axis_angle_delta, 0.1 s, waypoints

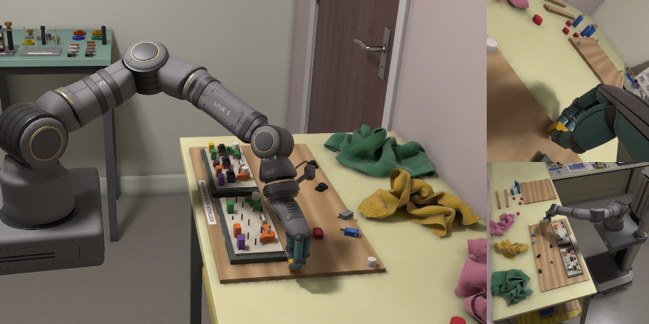R 508 -232 34, 0 0 -100, 10 -99 0, 8, tips 13 27 104, 18 47 105, 3 48 105. Base. Camera 169 -1134 676, 23 88 -43, 97 -23 4

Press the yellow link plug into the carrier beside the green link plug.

position: 0.0 0.1 0.0; gripper: 0.0; thumb: 0.2 1.9 -0.6; index: -0.1 -1.2 -0.5; middle: 0.1 -0.6 -0.3
base: 0.0 0.0 0.0
